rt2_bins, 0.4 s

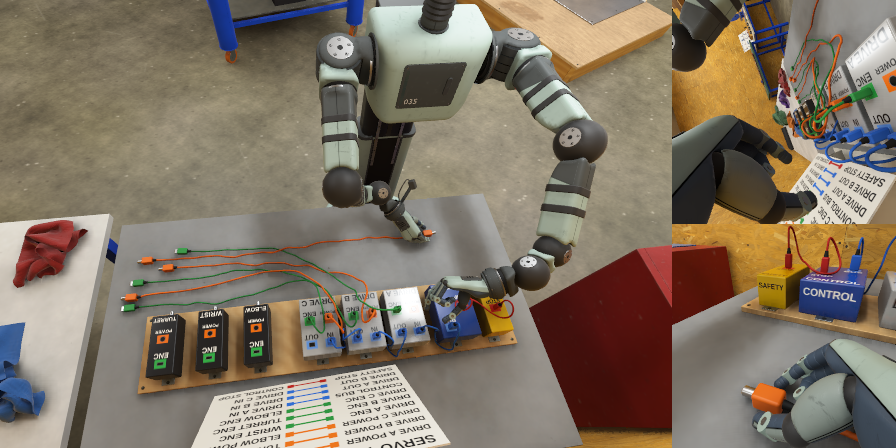R 329 41 834, -5 74 -67, 100 6 -1, 16, tips 13 20 105, 13 59 106, 6 37 62, -8 34 55. L 616 -57 1027, 58 -59 -57, 67 74 -9, 20, tips 12 -17 105, 12 -62 105, 5 -36 62, -8 -34 55. Base. Camera 793 -331 1778, -48 10 -87, 13 99 4

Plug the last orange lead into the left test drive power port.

0 128 128 128 128 128 128 233 128 132 127 128 122 128 128 128 128 128 128 128 128 128 128 128 128 128 193 128 128 128 128 128 128 128 128 128 128 128 128 128 128 128
